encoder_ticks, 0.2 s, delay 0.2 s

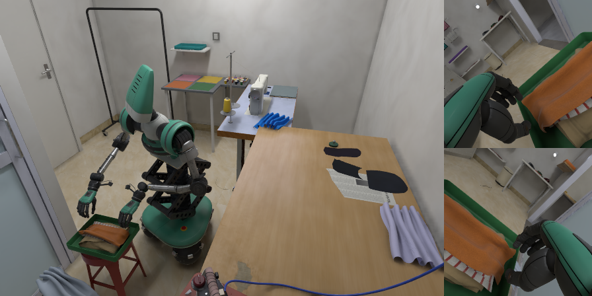R joints 20 40 -32 104 29 -27 7, 546 -138 577, 29 17 -94, 82 47 34, 38, tips 15 20 124, 21 73 125, 4 73 125, -12 74 121, -28 76 109. L joints 11 27 -48 117 -40 -71 73, 452 92 579, 31 6 -95, -93 -20 -32, 37, tips 15 -21 124, 21 -73 125, 4 -73 125, -12 -73 122, -28 -76 109. Torso joints 117. Base. Camera 946 1247 1731, -65 -56 -51, -65 76 -1
2280,2503,1686,3231,2376,1736,2133,38,15,20,124,21,73,125,4,73,125,-12,74,121,-28,76,109,2178,2351,1502,3379,1597,1244,2884,37,15,-21,124,21,-73,125,4,-73,125,-12,-73,122,-28,-76,109,117,0,0,2048

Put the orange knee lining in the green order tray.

2229,2520,1707,3251,2362,1792,2137,38,15,20,124,21,73,125,4,72,125,-12,74,121,-28,76,109,2151,2355,1480,3382,1522,1248,2924,38,15,-21,124,21,-74,125,4,-73,125,-12,-73,122,-28,-75,110,117,0,0,2048
